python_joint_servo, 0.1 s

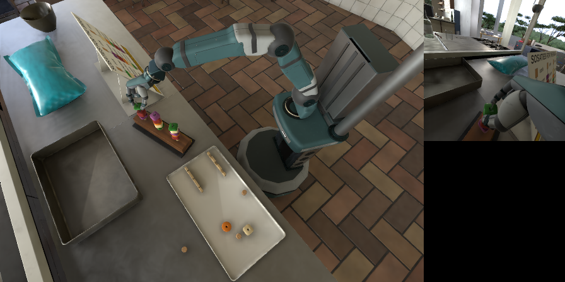R joints 8 29 73 34 39, 760 -66 146, 27 35 -90, 78 -62 0, 16, tips 16 25 124, 15 68 125, 6 44 63. Torso joints 504. Camera 583 477 810, -9 -43 -90, -97 23 -1
arm.servo_j([0.142, 0.509, 1.278, 0.586, 0.688])
arm.gripper.move(0.016)
arm.move_thumb(0.016, 0.025, 0.124)
arm.move_index(0.015, 0.068, 0.125)
arm.move_middle(0.006, 0.044, 0.063)
torso.move(0.504)

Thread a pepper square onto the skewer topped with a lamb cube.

arm.servo_j([0.141, 0.518, 1.321, 0.535, 0.688])
arm.gripper.move(0.001)
arm.move_thumb(0.016, 0.035, 0.122)
arm.move_index(0.017, 0.058, 0.123)
